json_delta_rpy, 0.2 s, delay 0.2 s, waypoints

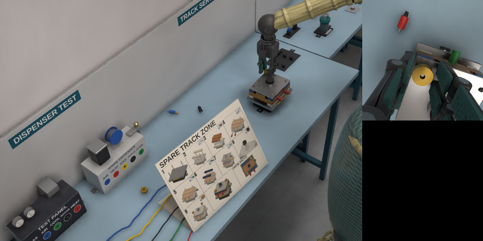R 758 -230 131, -1 0 -100, -97 -23 1, 32. Base. Camera -333 953 1440, 60 -38 -70, -62 -78 -11

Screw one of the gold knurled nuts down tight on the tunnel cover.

{"arm": {"position": {"x": -0.2, "y": -0.4, "z": -1.5}, "rotation": {"roll": 0.3, "pitch": -0.1, "yaw": 48.4}}, "base": {"forward": 0.1, "left": 0.0, "turn_left": 0.0}}
